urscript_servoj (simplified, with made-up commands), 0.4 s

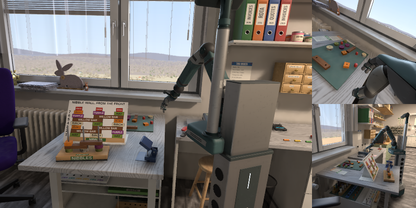R joints -11 25 117 -4 31, 604 140 940, 7 33 -94, 97 -23 0, 60, tips 15 9 124, 24 84 125, 7 84 125. Torso joints 614. Base. Camera -788 746 1341, 91 -35 -23, -35 -93 4
servoj([-0.1982, 0.4345, 2.0503, -0.0619, 0.5460])
rq_move(97)
set_thumb([0.015, 0.009, 0.124])
set_index([0.024, 0.084, 0.125])
set_middle([0.007, 0.084, 0.125])
set_torso([0.614])
set_base([0.000, 0.000, 0.0000])

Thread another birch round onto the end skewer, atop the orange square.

servoj([-0.1993, 0.4338, 2.0514, -0.0630, 0.5471])
rq_move(96)
set_thumb([0.016, 0.009, 0.124])
set_base([0.034, 0.003, 0.1879])
